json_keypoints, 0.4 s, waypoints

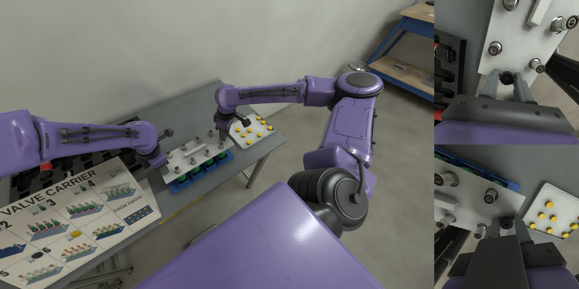R 444 -295 126, 0 0 -100, 55 -83 0, 34. L 441 1 126, 0 0 -100, -98 -21 0, 34. Base. Head -33 56. Camera 110 -39 668, 47 -30 -83, -54 -84 0
{"right": {"points": [443.6, -295.0, 246.3, 428.9, -272.2, 126.3, 458.9, -317.2, 126.3]}, "left": {"points": [441.0, 1.6, 245.6, 414.6, -4.1, 125.7, 467.1, 6.9, 125.6]}, "base": [0.0, 0.0, 0.000], "head": [-0.575, 0.977]}

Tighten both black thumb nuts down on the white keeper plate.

{"right": {"points": [443.4, -295.3, 246.3, 438.2, -286.6, 126.3, 449.3, -303.3, 126.3]}, "left": {"points": [441.1, 1.2, 246.1, 431.1, -0.9, 126.1, 450.7, 3.2, 126.1]}}
